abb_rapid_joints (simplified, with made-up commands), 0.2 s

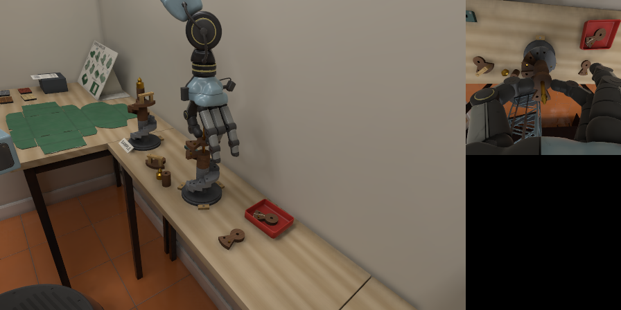R joints 4 30 -36 116 21 40 55, 533 -334 187, -2 -7 -100, -29 -95 7, 28, tips 0 -29 158, 30 95 176, 0 23 161, -30 96 176. Torso joints 523. Camera -22 -760 550, 74 44 -50, 55 -83 9
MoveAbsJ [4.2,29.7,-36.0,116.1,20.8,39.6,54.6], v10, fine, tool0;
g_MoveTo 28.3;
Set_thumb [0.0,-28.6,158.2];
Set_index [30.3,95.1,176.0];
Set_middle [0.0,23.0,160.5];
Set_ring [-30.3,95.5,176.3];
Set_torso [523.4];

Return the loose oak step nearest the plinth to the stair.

MoveAbsJ [5.4,31.3,-34.5,116.8,22.4,37.2,53.4], v150, fine, tool0;
g_MoveTo 13.5;
Set_thumb [0.0,-21.3,154.9];
Set_index [30.3,94.7,176.2];
Set_middle [0.0,11.5,155.0];
Set_ring [-30.3,96.0,176.2];
